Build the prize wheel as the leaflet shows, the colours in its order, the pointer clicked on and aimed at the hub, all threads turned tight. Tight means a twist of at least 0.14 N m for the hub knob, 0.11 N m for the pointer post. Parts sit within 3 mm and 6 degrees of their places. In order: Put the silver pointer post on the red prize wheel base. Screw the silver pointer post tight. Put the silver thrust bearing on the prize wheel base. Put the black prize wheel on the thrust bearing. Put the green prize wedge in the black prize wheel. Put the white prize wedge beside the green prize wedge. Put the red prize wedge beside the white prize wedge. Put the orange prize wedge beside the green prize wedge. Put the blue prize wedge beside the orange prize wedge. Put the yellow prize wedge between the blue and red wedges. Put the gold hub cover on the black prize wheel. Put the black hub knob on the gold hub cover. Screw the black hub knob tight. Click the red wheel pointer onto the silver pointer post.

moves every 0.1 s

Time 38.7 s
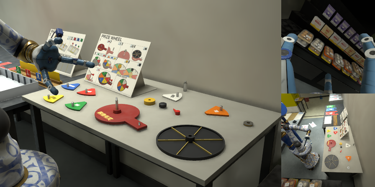C520 R452557464577507437438482423142t500418647i571541647m429541647e382506441

hold
R500497500
R500491500e500492500
R500484500e500483501
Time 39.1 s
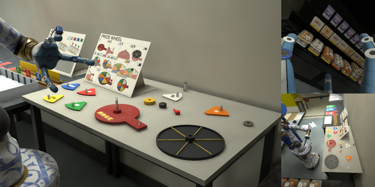C520 R452554464577507437438482423142t500418647i571541647m429541647e382505441

R500477500e500478499
R500474499e499479497
R500475499e499479497
R500479500e500479500
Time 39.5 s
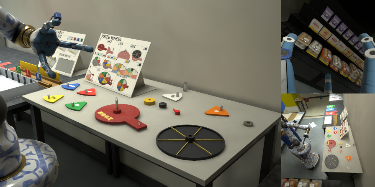C520 R452544464577507437438482423142t500418647i571541647m429541647e382495440

R500479500e500479500
R500480500e500479501
R500480500e500479501
R500482500e501479502
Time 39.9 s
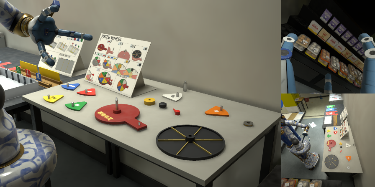C520 R452536464577507437438482423142t500418647i571541647m429541647e382486440

R501488500e502483504
hold
R500500500
hold
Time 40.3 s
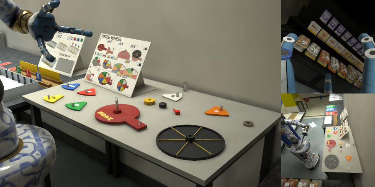C520 R452533464577506437438482423142t500418647i571541647m429541647e382482441

hold
hold
B501501501
B505504503
B512509507
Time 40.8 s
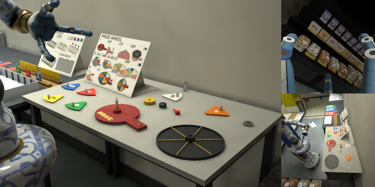C520 R452533465577507437439482423142t500418647i571541647m429541647e382482442

B519515512
B524520516
B530524520
B535528523
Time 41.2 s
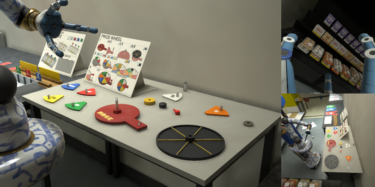C520 R455533480580507440442482420142t500418647i571541647m429541647e386482454

B539532525
B543535528
B546537530
B547538531
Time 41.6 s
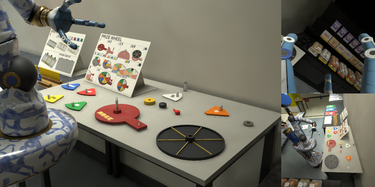C520 R458533508585507447449482416142t500418647i571541647m429541647e392482475

B548540531
B548540531
B547539531
B545537530
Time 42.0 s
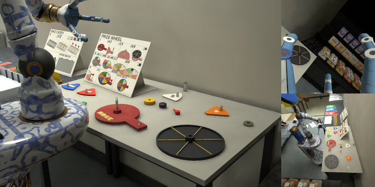C520 R459533539589507455457482412142t500418647i571541647m429541647e396482500

B542534527
B539531525
B535527522
B529523519
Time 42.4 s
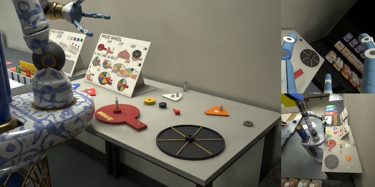C520 R458533561592507462463482409142t500418647i571541647m429541647e398482521

B523519515
B517514511
B511508507
hold
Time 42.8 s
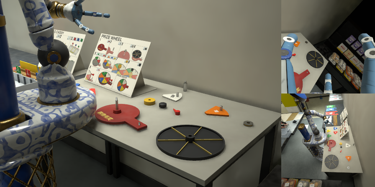C520 R457533576594506466467482407142t500418647i571541647m429541647e399482530

hold
hold
hold
hold
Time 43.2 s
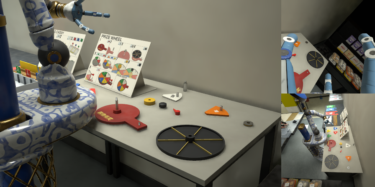C520 R457533576594507466467482407142t500418647i571541647m429541647e399482531

hold
R502502500504503503500t500503500i497499500m503498500
R504506500508506506500t500509500i493496500m507496500
R508511500514510510500t500512500i490494500m510494500
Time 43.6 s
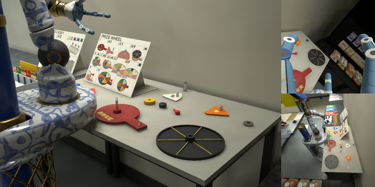C520 R458535575592513462464485408140t500422647i567539647m433539647e400482531

R511515501519515514500t500510500i491494500m509495500
R512518504522520516500t500507500i491495500m509495500
R513520507523523516500t500506500i491495500m509495500
R513519509522525514500t500505500i491495500m509495500
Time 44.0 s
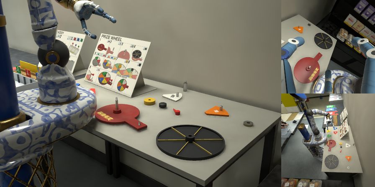C520 R462543577572545448441502419114t500434647i555532647m445532647e411480536

R513519510520526513500t500506500i491495500m509495500e578500512
R517521514519529511500t500507500i491495500m509495500e580508513
R520523518518534510500t500508500i491494500m509494500
R524526522516538507500t500508500i490494500m510494500
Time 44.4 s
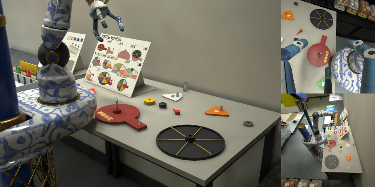C520 R467552583536572441411508455091t500442647i545526647m455526647e444482542

R528528523514540504500t500508500i490494500m510494500
R532531523511540500500t500508500i490494500m510494500
R534532522509539497500t500508500i489494500m511494500
R536534521507538494500t500510500i489494500m511494500
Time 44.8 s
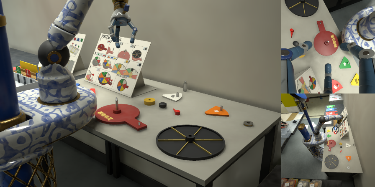C520 R479566593499582443401509515067t500452647i533519647m467519647e465494551

R539536520505537491500t500512500i493496500m507496500
R540537519503535488500t500512499i495497499m505497499
R541538517502533485500t500513499i496498499m504498499
R542539516502532483500t500505499i492496498m508496498
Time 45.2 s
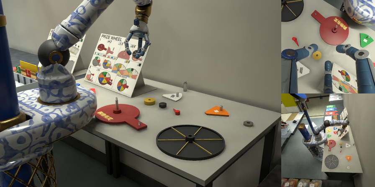C520 R495582602484586452426522564045t500467646i525514646m475514646e477506560

R543539516503530482500t500501500i499500500m501500500e518526513
R544539516504529480500t500503500i500500501m500500501
R545538517505528479500t500509497i491494496m509494496
R545536519506526478500t500500501i501500500m499500500
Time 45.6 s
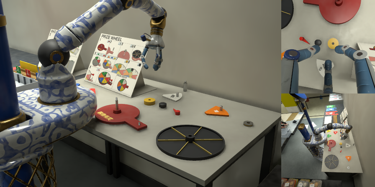C520 R514600610487592462469533589035t500472646i521512646m479512646e483518566

R546534521508524477500t500500501
R546530524511523477500t500499502
R546527528515522476500
R545523532518521476500t500501500
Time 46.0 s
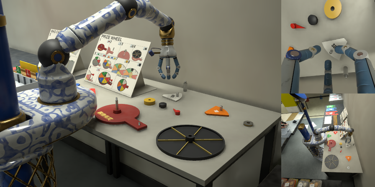C520 R534614620506597477513522597037t500473647i523513646m477513646e486528572

R545518536521519477500
R541511539523517480500
R537505540524515482500e502508501
R528500533521510485500e501503500
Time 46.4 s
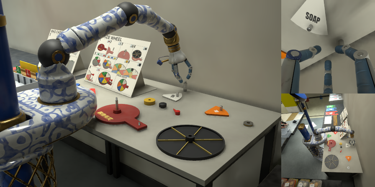C520 R552621637530595501542486590038t500473647i523513646m477513646e487534576

R517498523515506490500
R508496513509502494500
hold
R501497501
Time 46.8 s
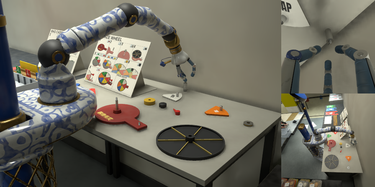C520 R557621644538592512545470584038t500473647i523513646m477513646e486534576

hold
R500499501
hold
R499501501
R496505504
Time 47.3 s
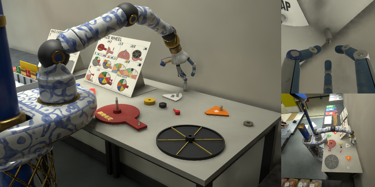C520 R557621644539591513544469584038t500473647i523513646m477513646e486534576

R494509506
R495512505501501501500
R497513503
R499513501500500500500
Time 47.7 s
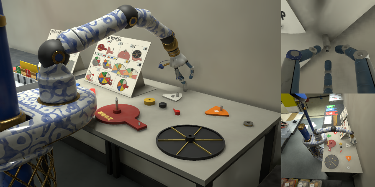C520 R555626646538592513545469583038t500473647i523513646m477513646e486537578

R499514500
R499513500
R500511500
R500508500
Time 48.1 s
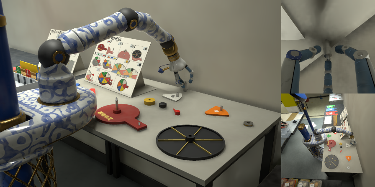C520 R554631646538592513545469584038t500473647i523513646m477513646e486540579

R500505500
R500502500
hold
hold
Rt500504500i497499500m503499500
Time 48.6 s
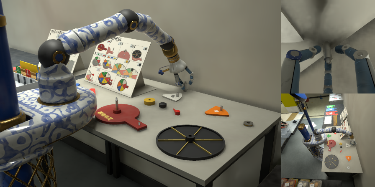C520 R554633646538592513545469584038t500473647i523513646m477513646e486541579

Rt500505500i496498500m504498500
Rt500505500
Rt500505500i496498500m504498500
Rt500505500i496498500m504498500
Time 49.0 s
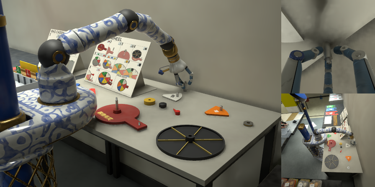C520 R554633646538592513545469584028t500479647i519511646m481511646e486541579

Rt500505500m504498500
Rt500505500i496498500m504498500
Rt500500499i496498500m504498500
Ri496498500m499500500
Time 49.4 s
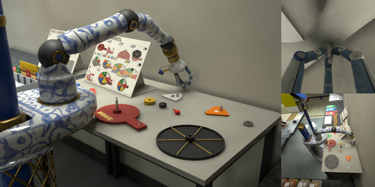C520 R554633646538592513545469584020t500484647i516509646m484510647e486541579

Rt500502499i499499499m501499499
Rt500508498i494496496m508495496
Rt500511496i490494494m513493494
R500497499i489494494
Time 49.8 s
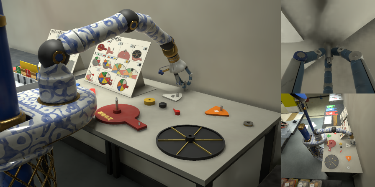C520 R554633646538592513545469584016t500485646i514508646m485509646e486541579

R500489499500499500500
R497479495500497500500m510494495
R490471481500492501500
R482470465500487502500t500510496i488494494m511493494
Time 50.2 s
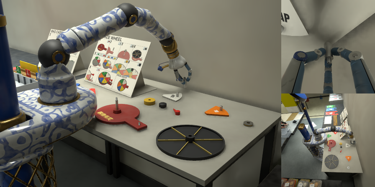C520 R553625643537592515540469586016t500485646i514508646m486509646e486531575

R475480451499482502500t500511495i487493493m513492493
R471493445499479502500t500512494i485492492m515492492
R470499442498478503500t500512494e501468443
R469500442498476503500e503477440
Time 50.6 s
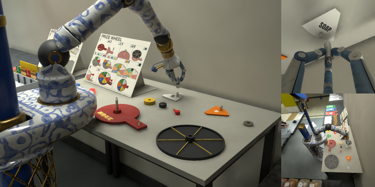C520 R541620621530592524514471595015t500486646i514508646m486509646e485512553

R469500441498474503500
R469500442498474503500
R469501442497473503500
R470500442497473503500
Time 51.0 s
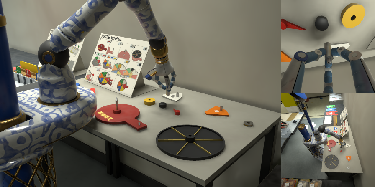C520 R528620595518594530478474594015t500486646i514508646m486509646e484506527

R470500442498473503500
R470500442498473502500e488511430
R470500443498474502500
R469501442498474501500
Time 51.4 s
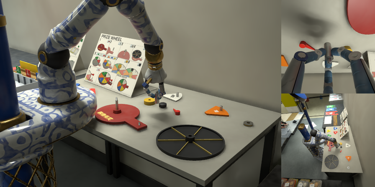C520 R515620570504595531444477579015t500486646i514508646m486509646e479508499

R469501443498476501500
R470500444498478501500
R471502446498481501500
R474504451498484501500t501513493e468510464
